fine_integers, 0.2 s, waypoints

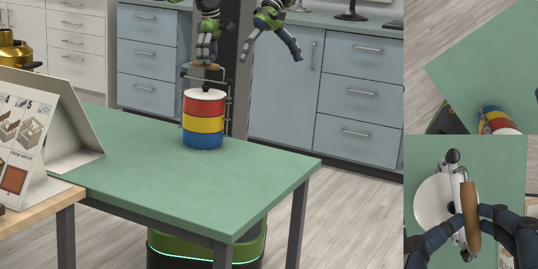R 414 16 270, 49 1 -87, 84 -28 46, 13, tips 0 -15 144, 12 15 145, -12 16 146. L 539 221 322, 31 17 -93, 48 -88 0, 126, tips 0 88 137, 12 -87 139, -12 -87 138. Base. Camera 2219 285 670, -93 -14 -33, -17 98 5
41403,1595,26979,22256,16794,5883,1335,0,-1486,14427,1152,1505,14547,-1151,1613,14590,53893,22065,32182,-29147,-7393,-5372,12610,0,8775,13747,1151,-8675,13872,-1151,-8704,13826,0,0,0

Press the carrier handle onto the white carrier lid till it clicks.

41407,1626,25922,22248,16814,5878,9,0,1149,13099,1151,-759,13462,-1152,-1146,13124,53909,22075,32173,-29146,-7392,-5365,12610,0,8833,13743,1151,-8650,13869,-1152,-8765,13806,8,-9,-1
